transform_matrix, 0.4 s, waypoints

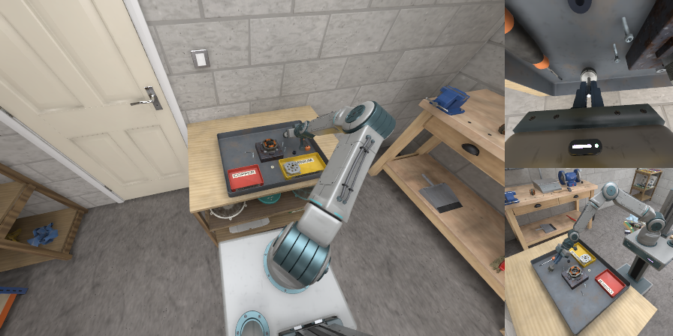R 719 -255 72, 70 3 -71, -4 100 1, 7. Base. Camera -3 134 757, 60 -13 -79, -21 -98 0
matrix: -0.711 -0.040 0.702 0.719 -0.021 0.999 0.035 -0.255 -0.703 0.010 -0.712 0.072; gripper: 0.007
base: 0.000 0.000 0.000

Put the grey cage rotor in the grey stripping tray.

matrix: -0.711 -0.039 0.702 0.718 -0.021 0.999 0.035 -0.254 -0.703 0.010 -0.711 0.068; gripper: 0.026
